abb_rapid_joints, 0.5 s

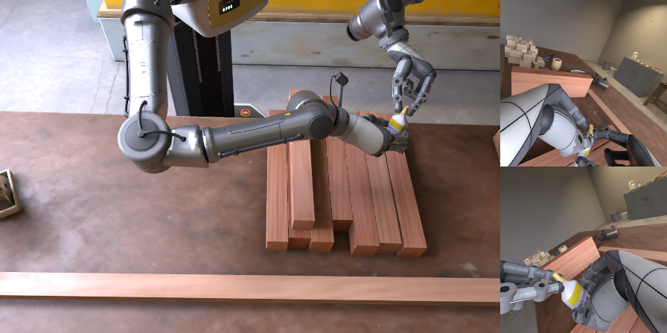R joints 56 50 -53 104 -136 34 -76, 662 -2 176, 12 86 -49, 99 -14 1, 30, tips 14 25 134, 25 71 135, 7 72 135, -11 47 60. L joints 62 49 -68 126 16 -73 147, 656 24 228, 38 -71 -59, -86 -50 5, 2, tips 16 -37 134, 17 -62 136, 7 -47 73, -11 -44 64. Torso joints 662. Camera 869 -648 899, -41 38 -83, 68 73 0
T_ROB_R: MoveAbsJ [55.6,50.5,-52.9,104.0,-136.1,34.1,-76.3], vmax, fine, tool0;
T_ROB_R: g_MoveTo 30.4;
T_ROB_R: Set_thumb [14.4,25.3,133.8];
T_ROB_R: Set_index [25.1,71.3,135.4];
T_ROB_R: Set_middle [7.1,72.3,135.2];
T_ROB_R: Set_ring [-10.8,47.1,60.1];
T_ROB_L: MoveAbsJ [61.9,49.0,-68.2,126.4,16.5,-73.0,146.8], vmax, fine, tool0;
T_ROB_L: g_MoveTo 1.6;
T_ROB_L: Set_thumb [16.3,-36.9,134.4];
T_ROB_L: Set_index [17.1,-62.2,136.2];
T_ROB_L: Set_middle [7.3,-47.1,72.6];
T_ROB_L: Set_ring [-10.7,-44.5,64.4];
Set_torso [661.9];

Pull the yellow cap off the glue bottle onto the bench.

T_ROB_R: g_MoveTo 15.8;
T_ROB_R: Set_thumb [15.4,69.3,114.8];
T_ROB_R: Set_index [22.4,49.2,127.3];
T_ROB_R: Set_middle [5.8,50.3,125.2];
T_ROB_R: Set_ring [-10.8,47.1,60.0];
T_ROB_L: g_MoveTo 6.0;
T_ROB_L: Set_thumb [15.8,-34.4,134.4];
T_ROB_L: Set_index [16.1,-66.4,136.2];
T_ROB_L: Set_middle [7.3,-48.1,75.6];
T_ROB_L: Set_ring [-10.7,-43.5,68.4];
